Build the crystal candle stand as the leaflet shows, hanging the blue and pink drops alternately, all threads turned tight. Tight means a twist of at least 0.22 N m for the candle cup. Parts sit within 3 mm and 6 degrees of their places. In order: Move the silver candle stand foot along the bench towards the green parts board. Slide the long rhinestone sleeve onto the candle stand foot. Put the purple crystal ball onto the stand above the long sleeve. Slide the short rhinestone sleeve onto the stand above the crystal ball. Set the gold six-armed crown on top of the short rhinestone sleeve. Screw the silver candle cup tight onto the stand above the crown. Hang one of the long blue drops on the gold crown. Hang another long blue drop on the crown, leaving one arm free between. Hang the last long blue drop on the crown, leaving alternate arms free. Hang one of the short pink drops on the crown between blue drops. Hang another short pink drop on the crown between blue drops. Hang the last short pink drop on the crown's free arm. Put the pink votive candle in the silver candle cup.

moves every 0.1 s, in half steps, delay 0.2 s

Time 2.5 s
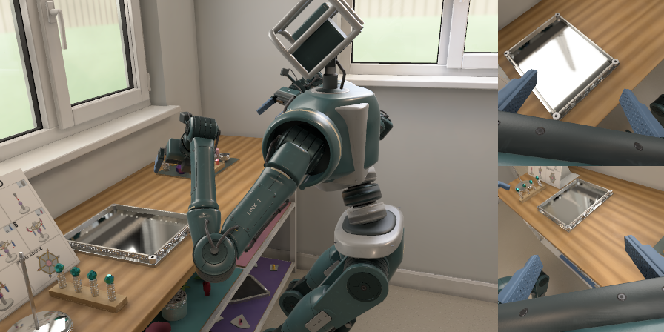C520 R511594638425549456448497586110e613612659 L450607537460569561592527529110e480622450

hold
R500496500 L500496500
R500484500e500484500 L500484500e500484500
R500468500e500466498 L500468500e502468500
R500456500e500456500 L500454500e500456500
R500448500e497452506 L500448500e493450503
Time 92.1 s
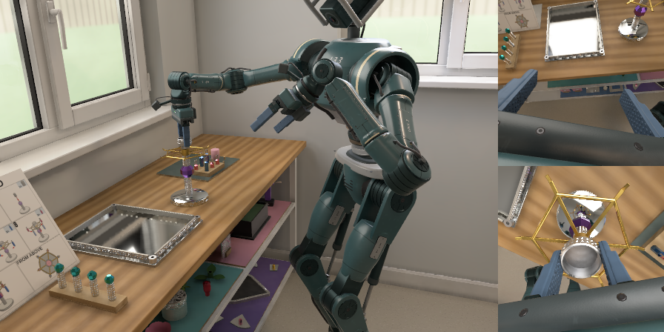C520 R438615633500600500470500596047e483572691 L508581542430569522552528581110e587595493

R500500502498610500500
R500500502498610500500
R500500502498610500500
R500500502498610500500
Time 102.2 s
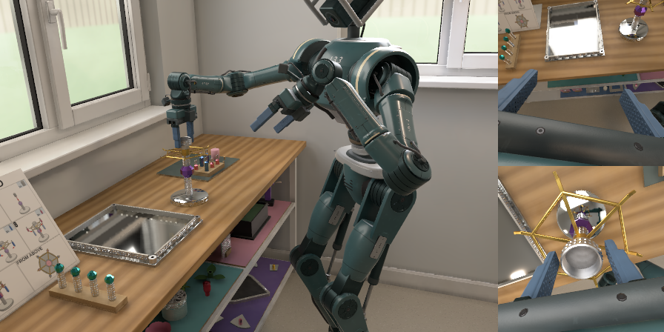C520 R438616633500600500551500586062e483575690 L508581542431569522552527581110e587595494

R498498500500390500500
R500500498500390500500
R500500498500390502500
R500500500500394502500
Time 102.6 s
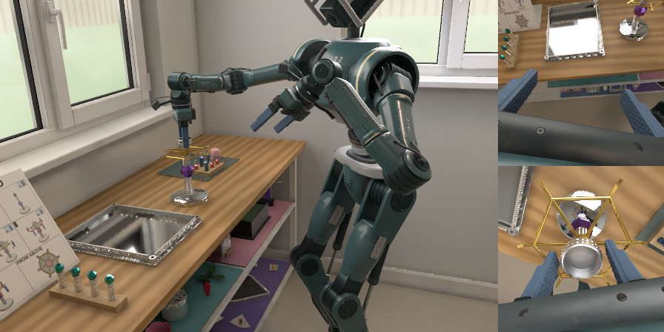C520 R438615633500600500462500592062e483572691 L508581542431569522552528581110e587595494

R500500500500392500500
R500500498500390500500
R500500498500392500500
R500500498500390500500
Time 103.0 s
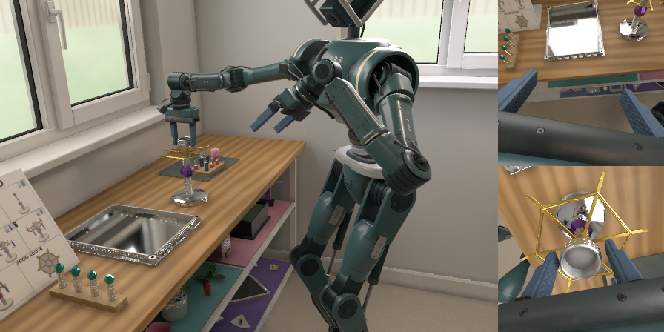C520 R438616633500600500407500536062e483570691 L508581542431569522552528581110e587595494

R502500500500392500500
R502500500500392502500
R502500500500390502500
R500500498500390500500
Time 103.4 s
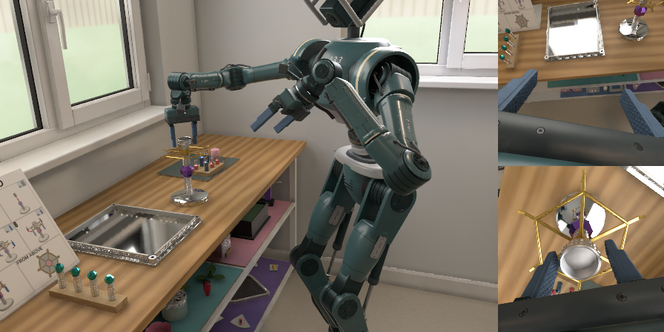C520 R438615633500600500410500457062e482569691 L508581542431569522552527581110e587595494

R500500500500390500500
R502500500500392500500
R502500502500392500500
R500500502500390500500
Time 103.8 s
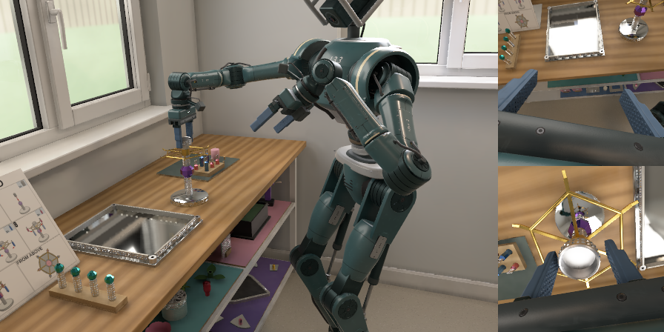C520 R438616632500600500471500404062e482567692 L508581542431569522552527581110e587595494

R500500502500400500500
R500500500500414502500
R500500500500442502500
R500500500500474500500
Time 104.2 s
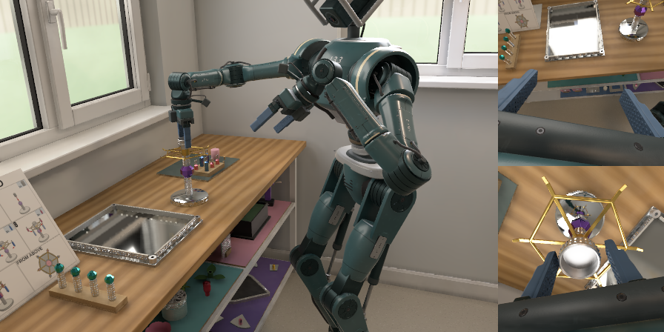C520 R438616633500600500545500411062e482566692 L508581542431569522552527581110e587595494

hold
hold
R500500500502500500460
R500500500500500500460
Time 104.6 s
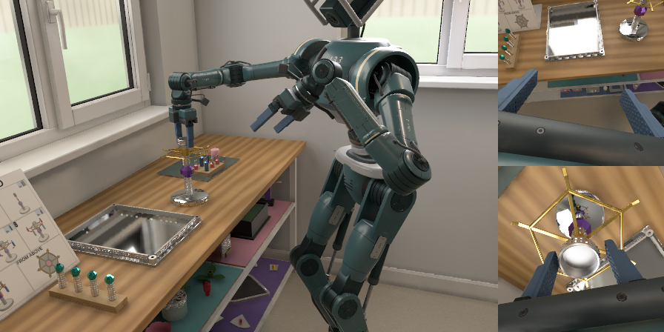C520 R438616633500600500562500421062e482566692 L508581542431569522552527581110e587595494

R500500500500500500460
R502500498500500500460
R502500498500500500490
R503500496500500500490
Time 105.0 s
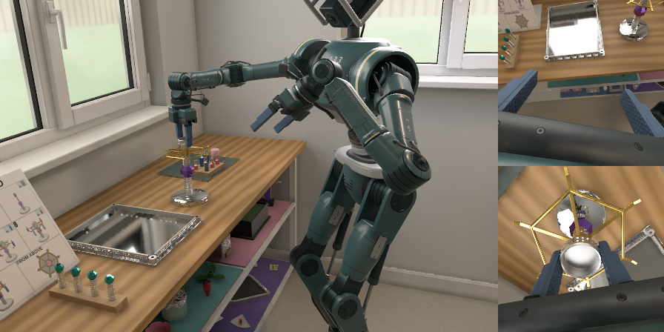C520 R438616633500600500562500421047e482566692 L508581542431569522552528581110e587595494

R503500496500524500490
R503500496500568500500
R503500496500600500500
R503500496500610500500
R503500494500610500500
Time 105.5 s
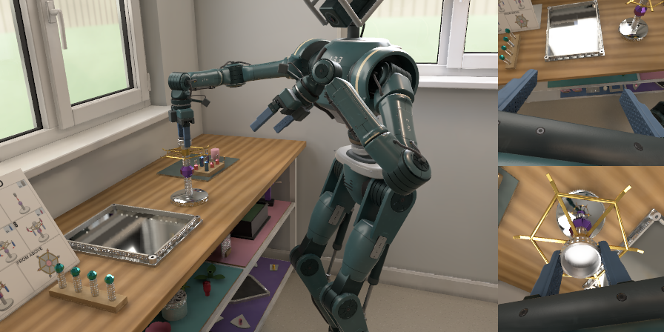C520 R438616633500600500533500406047e482566692 L508581542431569522552528581110e587595494

R501500494500610500500
R501500496498610500500
R501500496498610500500
R499500494498610498500
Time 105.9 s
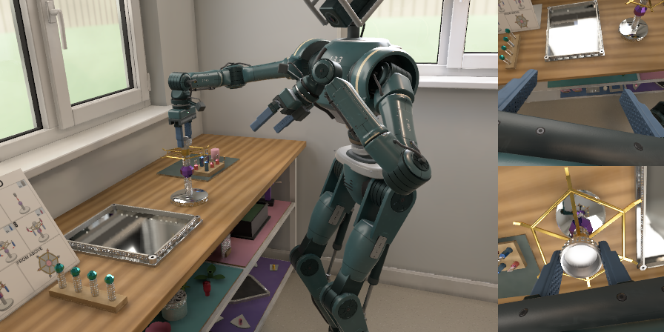C520 R438616633499600501453500412047e482567692 L508581542431569522552528581110e587595494

R499500494498610500500
R499500496500610500500
R499500496498610500500
R499500496498612500500
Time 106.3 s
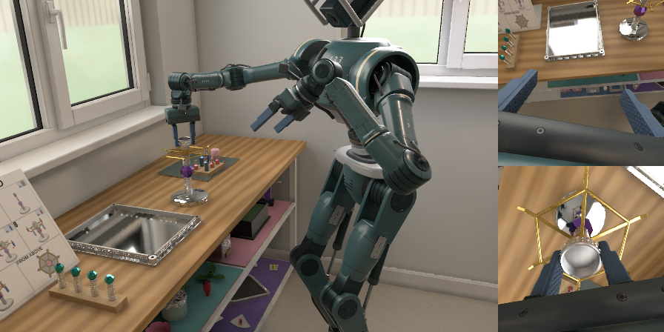C520 R438616633500600500404500473047e483569692 L508581542430569522552528581110e587595494

R499500496498610500500
R496500497498610500500
R496500497498610500500
R496500497498612500500
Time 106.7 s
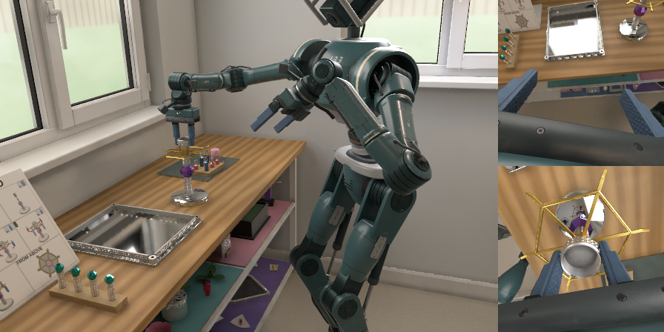C520 R438616633500600501415499552047e483570691 L508581542430569522552528581110e587595494

R498500498498610500500
R498500500498610500500
R496500499498610500500
R498500500498612500500
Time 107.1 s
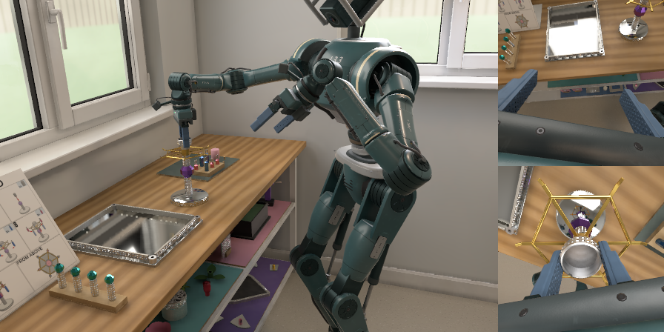C520 R438616633500600501470499595047e483572691 L508581542430569522552528581110e587595494

R498500500498610500500
R498500500498612500500
R498500500498610500500
R498500500498610500500
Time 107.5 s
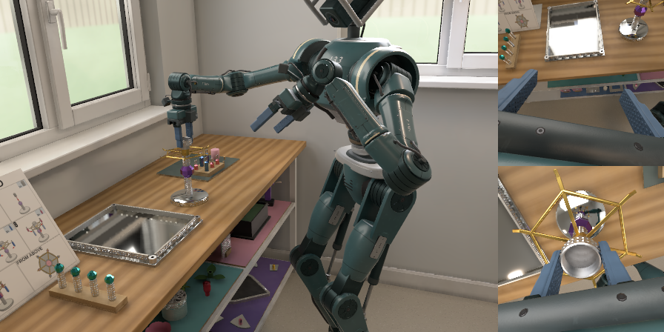C520 R438616633500600501558499581047e483574690 L508581542431569522552528581110e587595494

R500498500498610502500
R500498500498600502500
R500498500498584502500
R500498500498558502500
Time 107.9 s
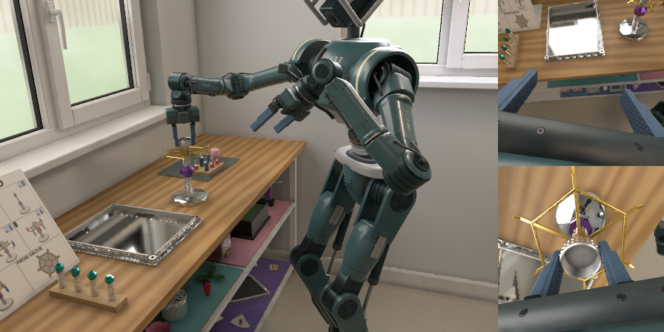C520 R438616633500600501599500513047e484577689 L508581542431569522552527581110e587595494

R500498500500528500500
hold
hold
hold
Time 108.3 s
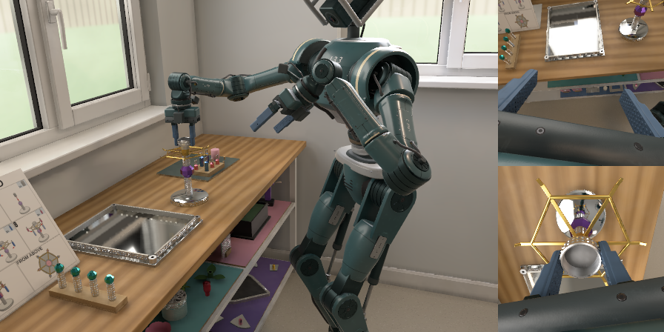C520 R438616633500600500598500478047e484578689 L508581542431569522552527581110e587595494

hold
hold
R502498502
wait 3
R500498502500500500515
hold
hold
R502500500
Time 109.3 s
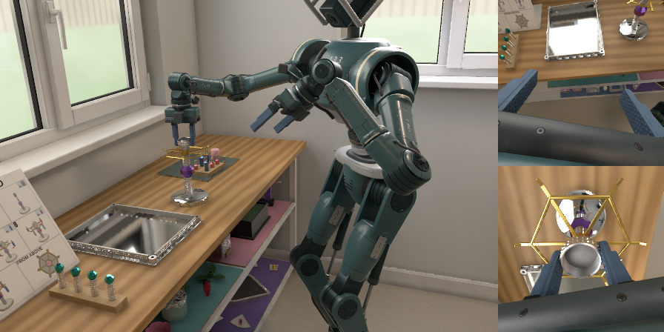C520 R438616633500600500598500478047e484578689 L508581542431569522552527581110e587595494

hold
hold
R500500500500474500500
R498500500500432502500
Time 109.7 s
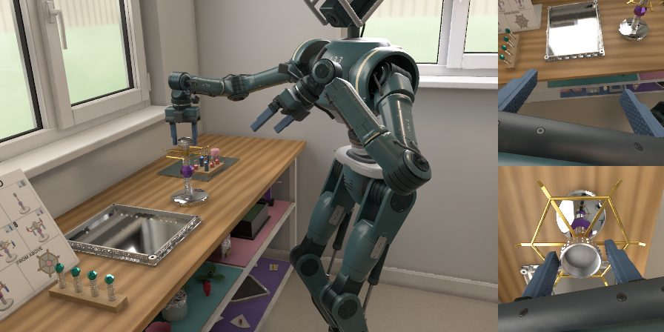C520 R438616633500600500598500478062e484578689 L508581542431569522552528581110e587595494

R498500500500402502500
R500500500500392500500
R500500500500390500500
R498500500500390502500
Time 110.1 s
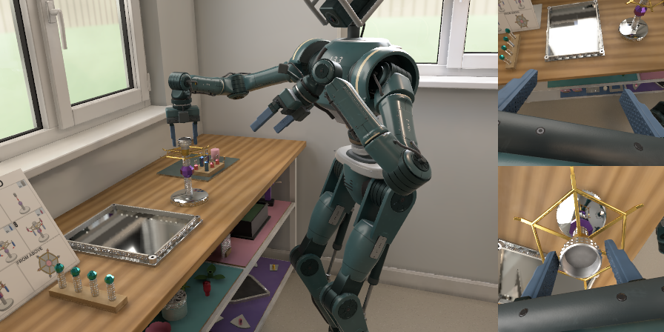C520 R438616633500600500595500531062e484577690 L508581542431569522552528581110e587595494

R498500500500390502500
R498500498500392502500
R500502500502390500500
R500500500502390500500
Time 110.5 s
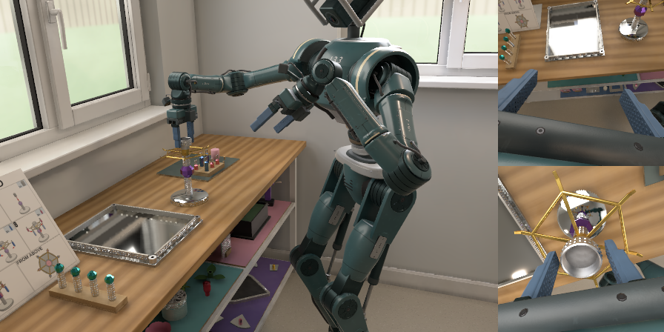C520 R438616633500600500542500591062e484574691 L508581542431569522552528581110e587595494

R500500498500392500500
R498500498500392500500
R500500500500390502500
R500498498500390502500
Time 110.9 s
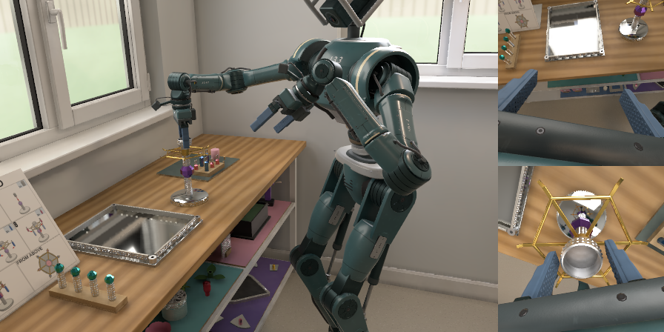C520 R438616633500600500463500593062e483572691 L508581542431569522552528581110e587595494

R500500498500392500500
R500500498500390500500
R500500498500390500500
R502500500500390500500
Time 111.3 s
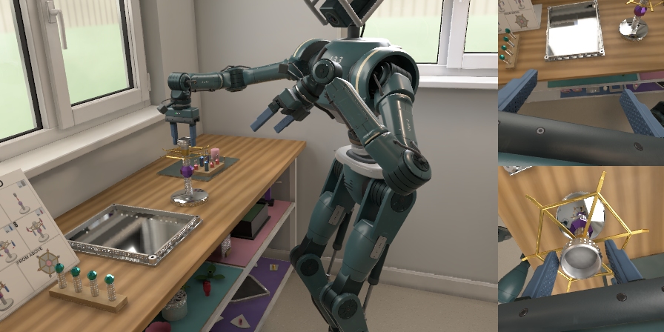C520 R438616633500600500407500536062e483570691 L508581542431569522552528581110e587595494

R502500498500392500500
R502500500500392500500
R500500500500390500500
R500500500500390500500
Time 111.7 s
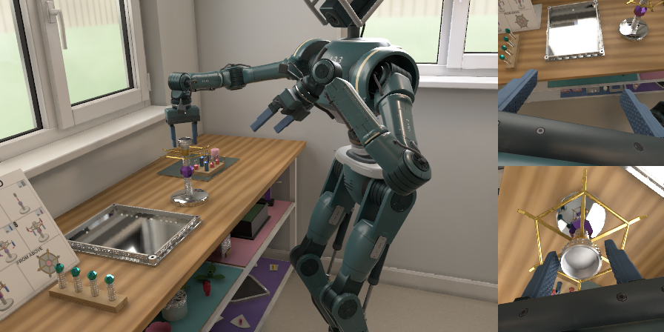C520 R438616632500600500410500456062e483569691 L508581542431569522552528581110e587595494

R502500500500390500500
R502500500500392500500
R500500500500392500500
R500500502500392500500
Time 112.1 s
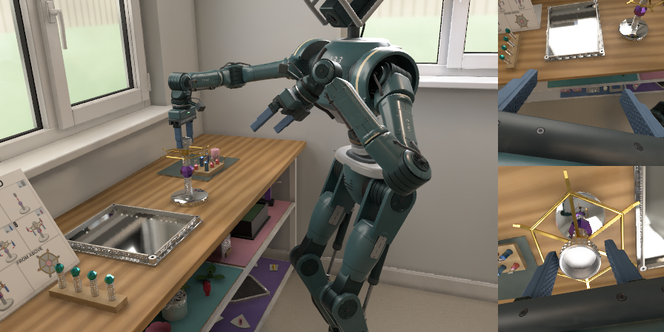C520 R438616633500600500471500404062e482567692 L508581542431569522552527581110e587595494

R502500502500400502500
R502500500500416502500
R500500500500442500500
R498500500500474500500
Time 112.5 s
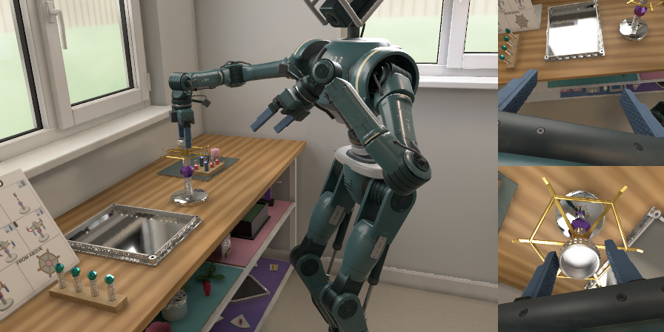C520 R439616633499600500546500411062e482566692 L508581542431569522552528581110e587595494

R500500500500494500500
hold
R500500500500500500460
R500500500500500500460
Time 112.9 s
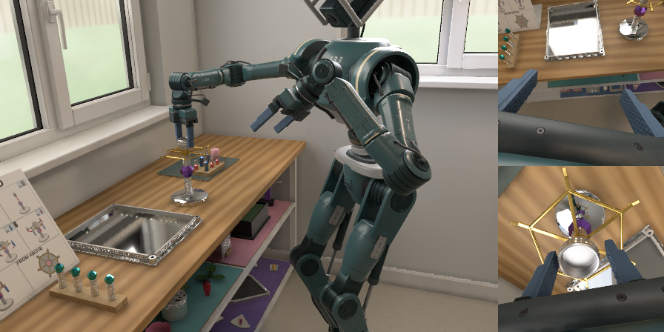C520 R439616633500600500562500421062e482566692 L508581542431569522552528581110e587595494

R500500500500500500460
R500500500500500500460
R503500496500500498490
R503500496500500498490
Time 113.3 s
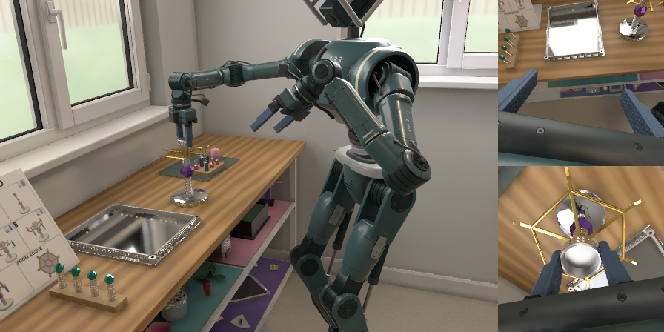C520 R438616633499600500562500421046e482566693 L508581542431569522552528581110e587595494

R503500496500522500490
R503500496500562500500
R503500496500590500500
R503502496500600500500
R501502496500602500500
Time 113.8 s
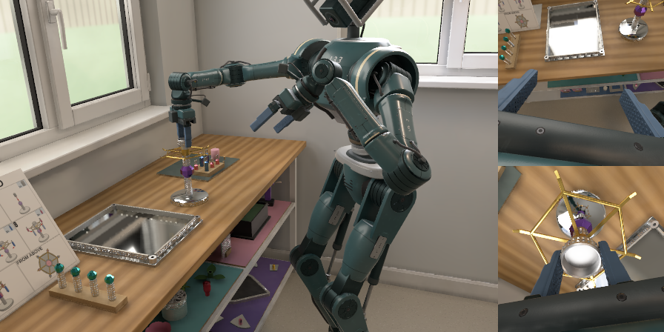C520 R438616633500600500544500410046e482566692 L508581542431569522552528581110e587595494

R501502494498602500500
R501502496498602500500
R501502496498602500500
R501502496498600500500
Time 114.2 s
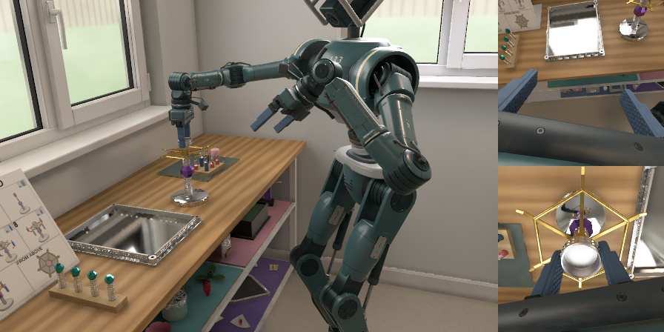C520 R438616633499600501481500402046e482567692 L508581542431569522552528581110e587595494

R499502496498600500500
R499502496498600500500
R499502496498602500500
R499502496498600500500
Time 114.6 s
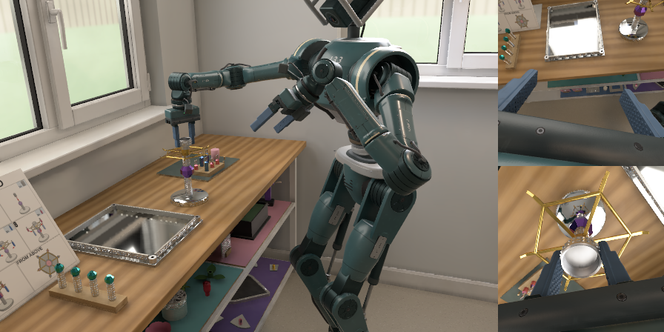C520 R438616633500600501414500449046e483568692 L508581542431569522552528581110e587595494

R499502496498602500500
R498504498498602500500
R498504498498602500500
R498504498498602500500
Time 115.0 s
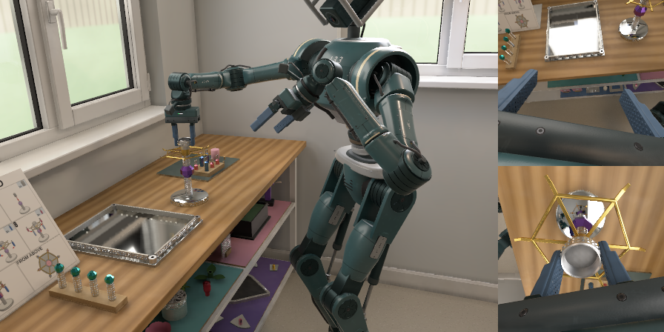C520 R438616633500600501402500522046e483570691 L508581542430569522552528581110e587595494

R498504498498600500500
R498504500498596500500
R498504500498582502500
R498504500498558502500
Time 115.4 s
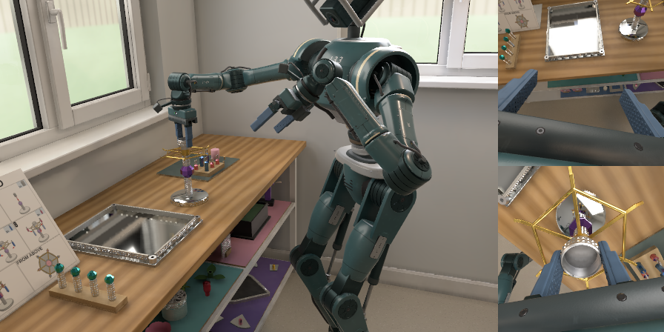C520 R438616633500600501443499582046e483571691 L508581542430569522552528581110e587595494

R498504500498530500500
hold
hold
R500504500498508500520
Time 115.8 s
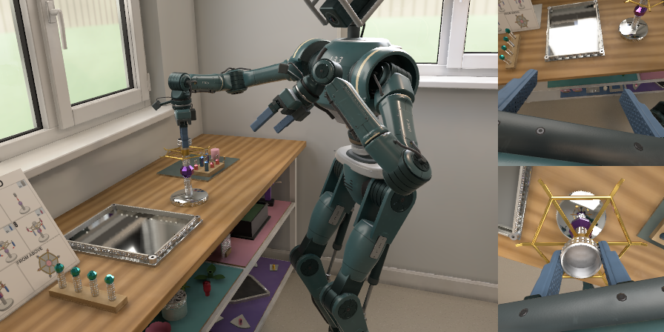C520 R438616633499600500479499598046e483572691 L508581542430569522552528581110e587595494

hold
hold
hold
hold
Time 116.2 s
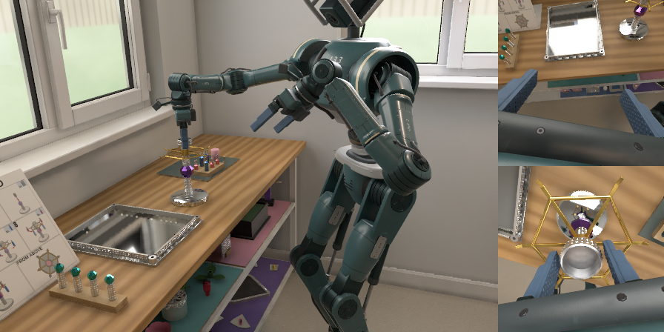C520 R438616633500600500481500598058e483572691 L508581542431569522552527581110e587595494

hold
hold
hold
R498502500
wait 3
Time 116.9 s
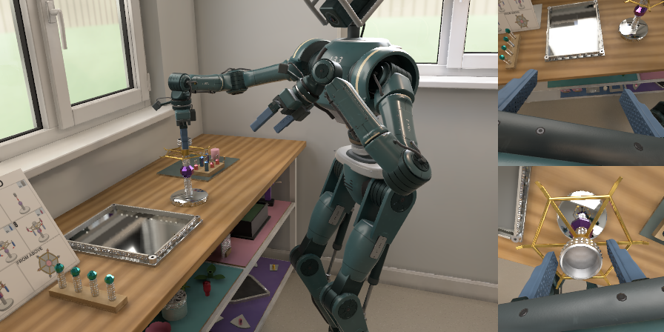C520 R438616633500600500482500598066e483573691 L508581542431569522552528581110e587595494

R500474500
R500450502
R499444506501502504500
R499454516500506508500
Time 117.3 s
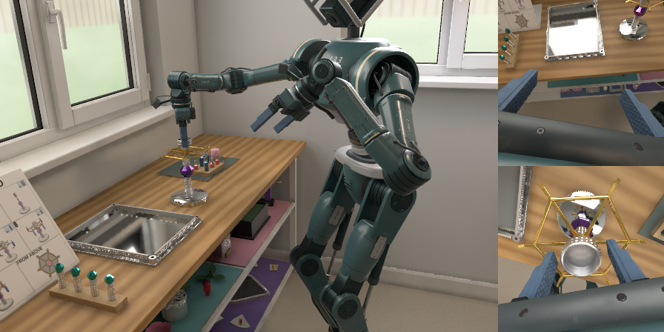C520 R438613633500600500482500598066e483572691 L508581542431569522552527581110e587595494

R498466542497512516500
R499478569496516522468
R503496590497520524500
R505510599500524522500
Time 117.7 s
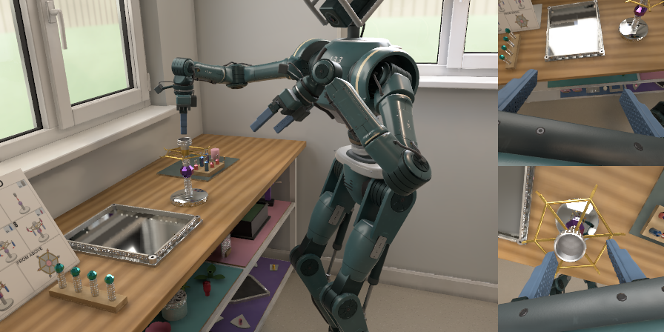C520 R437604637493600499487500599066e484568696 L508581542431569522552527581110e587595494

R509526602501526516500
R511538600500524512500
R514550596500524508500
R517558591501526504500
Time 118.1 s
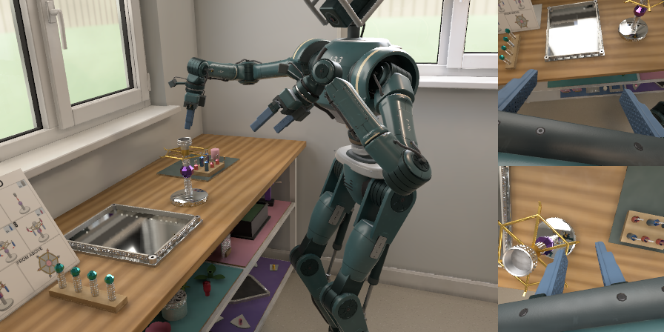C520 R439607661476597502506500600034e495568716 L508581542431569522552527581110e587595494

R521566581500526498500
R523574574497526493500
R522582567496526489500
R522584557495524485500
